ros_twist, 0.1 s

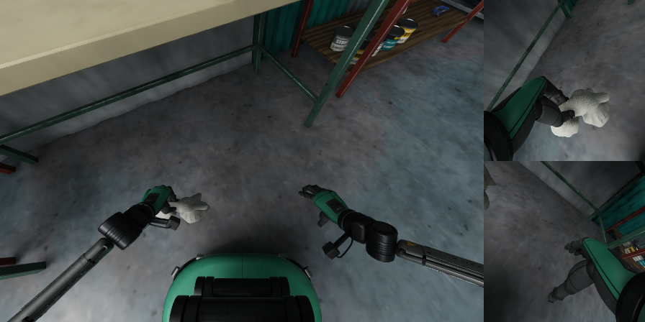R 386 -240 383, 4 3 -100, 92 38 5, 96, tips 15 -12 123, 21 106 124, 4 106 126, -13 107 122, -27 101 104. L 401 244 379, -5 -2 -100, -100 0 5, 7, tips 20 -29 125, 23 -51 126, 4 -50 127, -13 -47 122, -28 -88 110. Base. Head 0 34. Camera 299 0 960, 42 0 -91, 0 -100 0

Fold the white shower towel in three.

right_twist: {linear: {x: 0.000, y: 0.000, z: 0.000}, angular: {x: 0.00, y: 0.00, z: 0.00}}
right_gripper: {position: 0.096}
right_thumb: {thumb_x: 0.000, thumb_y: 0.000, thumb_z: 0.000}
right_index: {index_x: 0.000, index_y: 0.000, index_z: 0.000}
right_middle: {middle_x: 0.000, middle_y: 0.000, middle_z: 0.000}
right_ring: {ring_x: 0.000, ring_y: 0.000, ring_z: 0.000}
right_little: {little_x: 0.000, little_y: 0.000, little_z: 0.000}
left_twist: {linear: {x: 0.047, y: -0.013, z: 0.100}, angular: {x: 0.06, y: -0.17, z: -0.16}}
left_gripper: {position: 0.000}
left_thumb: {thumb_x: 0.000, thumb_y: 0.000, thumb_z: 0.000}
left_index: {index_x: 0.000, index_y: 0.000, index_z: 0.000}
left_middle: {middle_x: 0.000, middle_y: 0.000, middle_z: 0.000}
left_ring: {ring_x: 0.000, ring_y: 0.000, ring_z: 0.000}
left_little: {little_x: 0.000, little_y: 0.000, little_z: 0.000}
cmd_vel: {linear: {x: 0.000, y: 0.000}, angular: {z: 0.00}}
head: {pan: 0.00, tilt: 0.00}
